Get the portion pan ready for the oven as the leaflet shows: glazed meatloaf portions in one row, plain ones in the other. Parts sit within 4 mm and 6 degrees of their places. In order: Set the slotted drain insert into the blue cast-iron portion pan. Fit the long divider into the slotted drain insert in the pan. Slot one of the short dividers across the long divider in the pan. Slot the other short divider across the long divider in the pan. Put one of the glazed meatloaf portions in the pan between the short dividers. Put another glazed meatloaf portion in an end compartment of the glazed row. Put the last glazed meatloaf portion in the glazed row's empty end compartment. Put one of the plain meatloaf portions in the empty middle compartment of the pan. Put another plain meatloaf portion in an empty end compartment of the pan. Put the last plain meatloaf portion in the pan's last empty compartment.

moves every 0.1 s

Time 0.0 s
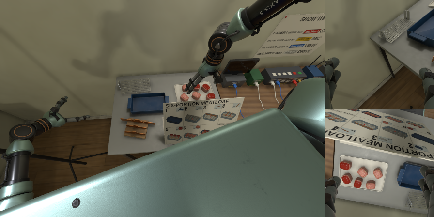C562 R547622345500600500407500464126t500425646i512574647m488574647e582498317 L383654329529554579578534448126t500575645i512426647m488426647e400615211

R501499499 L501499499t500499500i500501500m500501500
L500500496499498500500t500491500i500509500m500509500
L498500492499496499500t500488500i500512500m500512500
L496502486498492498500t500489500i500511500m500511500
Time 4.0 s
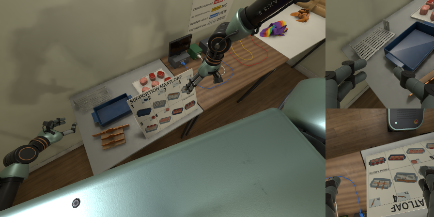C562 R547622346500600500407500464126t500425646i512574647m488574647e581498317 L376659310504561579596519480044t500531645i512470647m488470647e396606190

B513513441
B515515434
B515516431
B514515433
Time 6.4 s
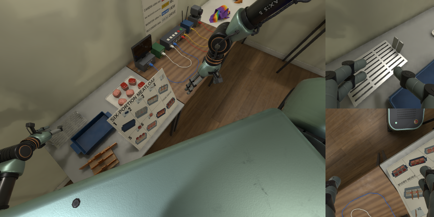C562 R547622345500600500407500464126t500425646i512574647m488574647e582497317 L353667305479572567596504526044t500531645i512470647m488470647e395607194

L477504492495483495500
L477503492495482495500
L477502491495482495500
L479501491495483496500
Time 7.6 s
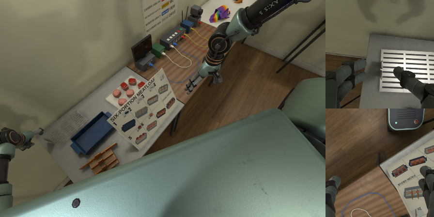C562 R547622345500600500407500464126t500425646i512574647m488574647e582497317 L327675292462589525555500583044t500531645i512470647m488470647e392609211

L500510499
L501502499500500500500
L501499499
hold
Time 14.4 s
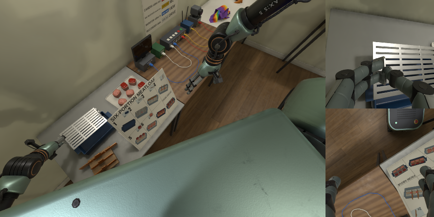C562 R547622345500600500407500464126t500425646i512574647m488574647e582497317 L370667287475579556569474568000t500512645i512498645m488496645e394597179

L521498489500498501500
L517498492
L512498494
L506499496
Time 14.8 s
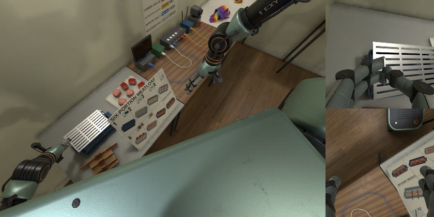C562 R547622346500600500407500464126t500425646i512574647m488574647e581498317 L377666284473579555568475569000t500512645i512498645m488497645e398598175

hold
hold
hold
hold
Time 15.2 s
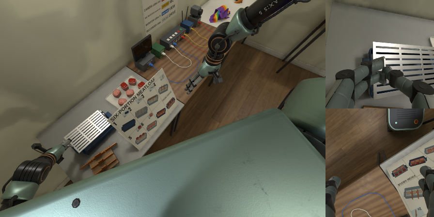C562 R547622346500600500407500464126t500425646i512574647m488574647e582497317 L377666283473579555568475569000t500512645i512498645m488497645e398598175

L501499499
hold
hold
L501499499
hold
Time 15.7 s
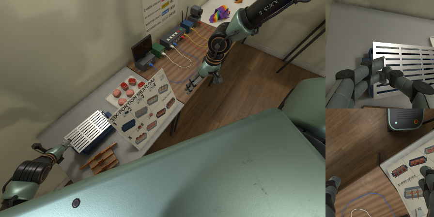C562 R547622346500600500407500464126t500425646i512574647m488574647e582497317 L377666283473579555568476569000t500512645i512498645m488497645e398598175

hold
L501502500500500500500
L502506502498500501500
L502507502498500502500
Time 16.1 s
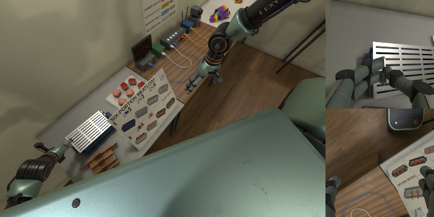C562 R547622346500600500407500464126t500425646i512574647m488574647e582497317 L378669284472580553568478570000t500512645i512498645m488496645e401601176

L503507501498500502500
L504508501497500502500
L505508503496500500500
L502507505496499495500t500474484i500514493
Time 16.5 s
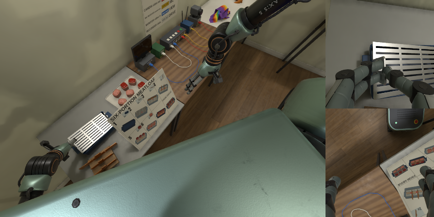C562 R547622346500600500407500464126t500425646i512574647m488574647e581498317 L379673285471583548568482571000t500512645i512498645m488496645e408609179

L498508505496499491500
L496509503498499491500
L496510500501499492500
L496511497504500494500
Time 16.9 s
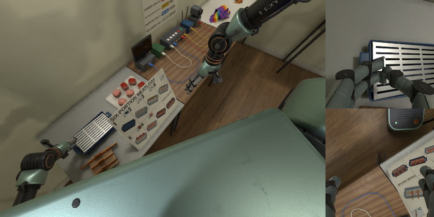C562 R547622345500600500407500464126t500425646i512574647m488574647e582497317 L378677286481587546565476572000t500512645i512498645m488496645e406610183

L498512495505500496500
L499513496
L500512498
L500511499501500499500
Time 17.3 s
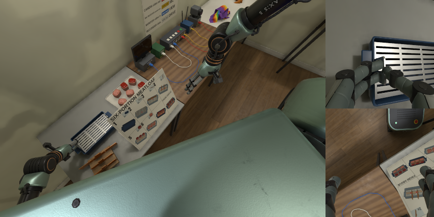C562 R547622346500600500407500464126t500425646i512574647m488574647e582498317 L377683286483586549564472571000t500512645i512498645m488496645e407611183

L500510499500500500500
L500508498497500502500
L500505498494500505500
L501503499494500506500
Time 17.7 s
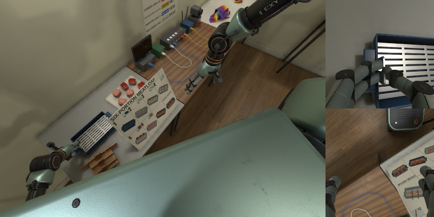C562 R547622345500600500407500464126t500425646i512574647m488574647e582497317 L376687285480587545565478572000t500512644i512498645m488497645e411614186

L502502500495500504500
L501500500497500502500
L501500499
hold
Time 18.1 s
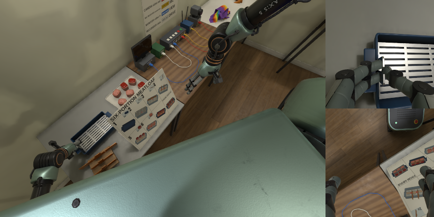C562 R547622345500600500407500464126t500425646i512574647m488574647e581498317 L377687285477588541566484573000t500511644i512497645m488497645e414617188

L500500499500500500500
hold
Lt500480489i500512494m500514493
Lt500493497i500504498m500505498
Lt500501500i500499500m500499500
L500499499t500502500i500498500m500498500
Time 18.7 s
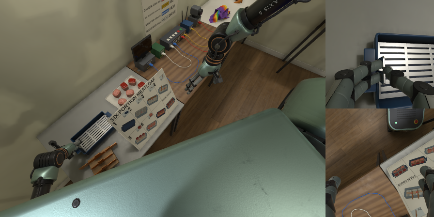C562 R547622346500600500407500464126t500425646i512574647m488574647e581498317 L376687285476588540566484573000t500513645i512497645m488497645e414617188

L500497499t500502499i500497500m500496500
L500490499t500503499i500496500m500495500
L501482499500501500500t500513500i500483501m500483501
L503477498500503501500t500514501i500482501m500483501
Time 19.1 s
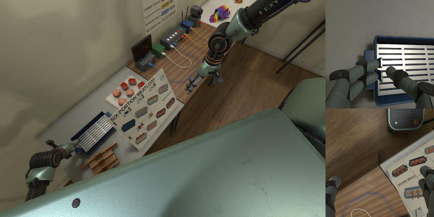C562 R547622345500600500407500464126t500425646i512574647m488574647e581497317 L377684285477589540566484573011t500519644i512491646m488490645e411615187

L504476498500507501500t500508501m500486501
L508481496500512501500t500500501
L510487496500516501500
L511492495500518501500
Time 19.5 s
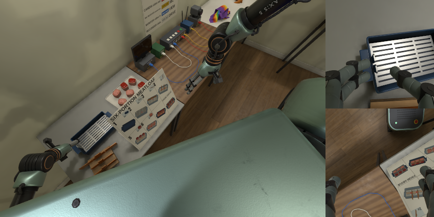C562 R547622345500600500407500464126t500425646i512574647m488574647e581497317 L380676284482588544578486561032t500525645i512477646m488477646e405608182

L511494495501518502500
L511495494501518502500
L511495494501519501500
L511495495501519501500
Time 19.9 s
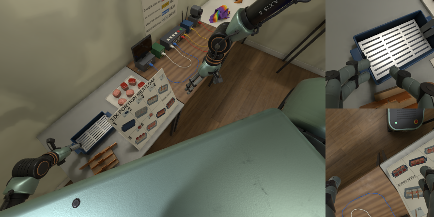C562 R547622346500600500407500464126t500425646i512574647m488574647e581498317 L385673282494587548593488534031t500525646i512476646m488476646e399602178

L511496495501518502500
L511497495501518502500
L511498494500518501500
L510497495501519501500
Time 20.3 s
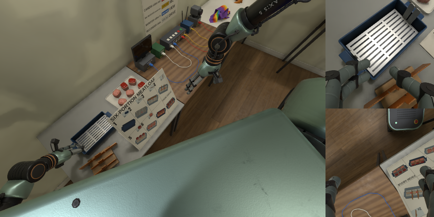C562 R547622346500600500407500464126t500425646i512574647m488574647e581498317 L390672280505587549599490507031t500525646i512476646m488476646e395597177

L510497495501519502500
L511498494501518502500
L511498494501518502500
L511498495501518501500
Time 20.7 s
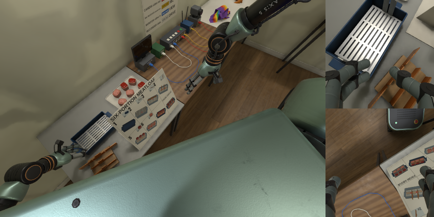C562 R547622346500600500407500464126t500425646i512574647m488574647e582498317 L395672278516587547598493479031t500525646i512476646m488476646e393593176

L511499495501519501500
L511499495501519502500
L511499495501518502500
L511500495500518502500
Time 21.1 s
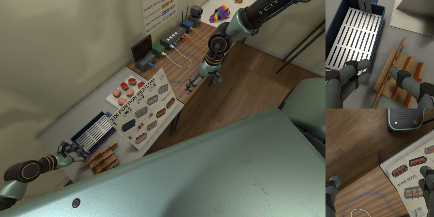C562 R547622346500600500407500464126t500425646i512574647m488574647e582498317 L400672276527587542588496453031t500525646i512476646m488476646e392594177

L511500494501518501500
L511501494501518501500
L510503495501518502500
L511506495501517502500
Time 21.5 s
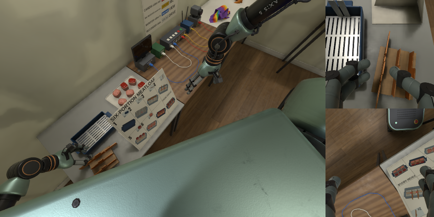C562 R547622346500600500407500464126t500425646i512574647m488574647e582498317 L405673274535587535572499431031t500525646i512476646m488476646e395598178

L510509495501515501500
L506514496500510501500
L503515498
L502510499500501500500
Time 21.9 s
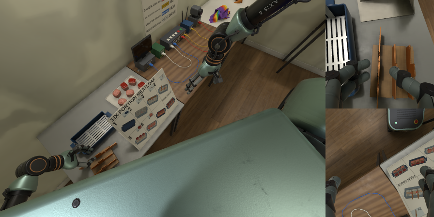C562 R547622346500600500407500464126t500425646i512574647m488574647e581497317 L407679273539587531563500423031t500525646i512476646m488476646e401605180

hold
hold
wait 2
L501506501500499500500t500496500i500504500m500503500
L501514502t500495500i500505500m500504500
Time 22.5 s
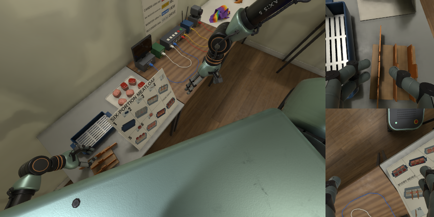C562 R547622346500600500407500464126t500425646i512574647m488574647e582498317 L407682274539587531564499423028t500523646i512478647m488478646e403607181

L502519502501499500500t500495500m500504500
L502522501t500495500i500505500m500504500
L501519500t500495500i500505500m500504500
L500514499t500495500i500505500m500504500
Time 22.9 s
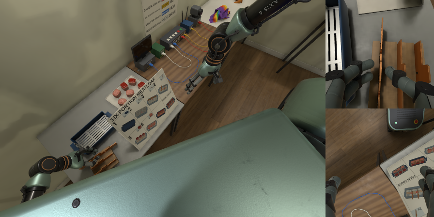C562 R547622346500600500407500464126t500425646i512574647m488574647e581498317 L408690274539587532564500423017t500517646i512484647m488482646e409613184

L500507499t500495500i500505500m500504500
Lt500495500i500505500m500504500
Lt500495500i500505500m500504500
Lt500495500i500505500m500504500
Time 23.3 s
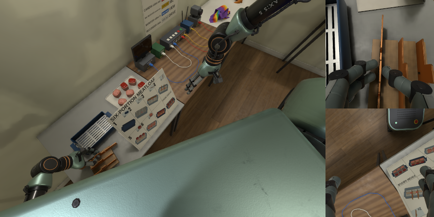C562 R547622346500600500407500464126t500425646i512574647m488574647e581498317 L408691274538587532564500423006t500511646i512489647m488487646e410614185

Lt500495500i500505500m500504500
Lt500495500i500505500m500504500
Lt500500499i500501500m500504501
Li500500499m500504500
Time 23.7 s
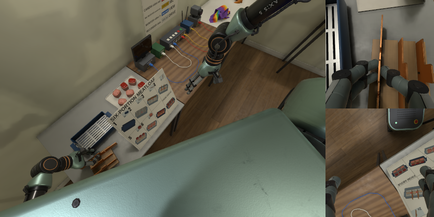C562 R547622346500600500407500464126t500425646i512574647m488574647e581498317 L408691274538587532564500423001t500508646i512491648m488490647e410613185

Lt500500499m500505500
Lt500492497i500506498m500504498
Lt500481491i500514494m500511494
Lt500473485i500521490m500518490
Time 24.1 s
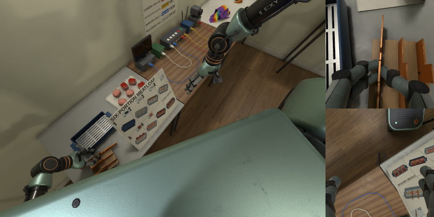C562 R547622346500600500407500464126t500425646i512574647m488574647e581497317 L408691274538587532564500423000t500508645i512492647m488492647e410614185

L501498499t500473483i500523488m500520489
L501490499t500474484
L500480501
L497474509501498501500
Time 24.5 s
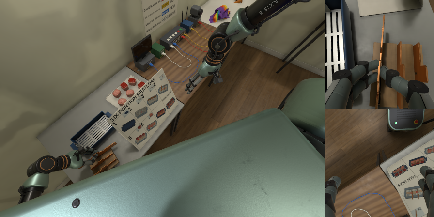C562 R547622346500600500407500464126t500425646i512574647m488574647e581498317 L407686275538587532564500424000t500506645i512493646m488493646e408612184

L493473518502496501500
L488475531502494502500
L485478540502492502500
L483478545502491502500
